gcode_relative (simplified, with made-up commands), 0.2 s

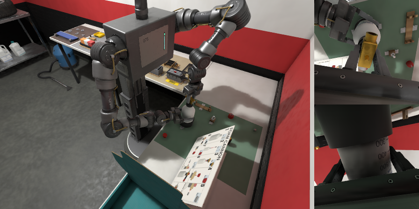R 377 64 89, 51 84 -18, -85 52 -1, 87. L 374 58 228, -1 1 -100, 28 96 0, 30. Base. Camera 681 -568 907, -47 49 -73, 74 68 -1

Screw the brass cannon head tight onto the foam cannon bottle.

T1 G91 G1 X0.0 Y0.0 Z0.0 A0.0 B0.0 C0.0 S84.1
T2 G91 G1 X-0.3 Y-0.5 Z0.6 A0.0 B0.0 C0.0 S69.7
